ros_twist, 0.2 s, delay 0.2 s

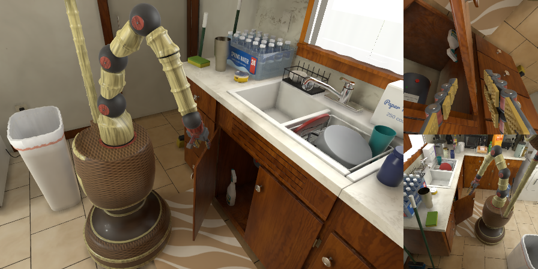R 413 -201 725, 42 33 -85, -60 80 1, 45. Camera -130 -1106 1528, 41 71 -57, 87 -49 3

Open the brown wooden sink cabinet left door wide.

twist: {linear: {x: 0.002, y: -0.001, z: -0.097}, angular: {x: -0.04, y: 0.00, z: 0.00}}
gripper: {position: 0.023}
